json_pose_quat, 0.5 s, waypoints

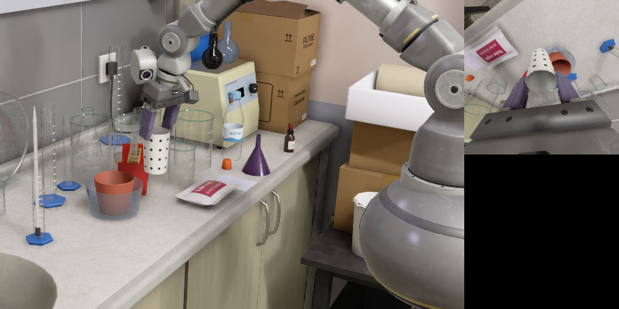R 662 116 207, 27 0 -96, 0 100 0, 56. Camera -448 1201 695, 60 -73 -33, -76 -65 6
{"arm": {"position": [0.662, 0.116, 0.207], "rotation": [0.134, 0.000, 0.991, 0.001], "gripper": 0.056}}

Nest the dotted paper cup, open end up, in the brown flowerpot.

{"arm": {"position": [0.736, 0.169, 0.197], "rotation": [0.138, -0.001, 0.990, 0.002]}}
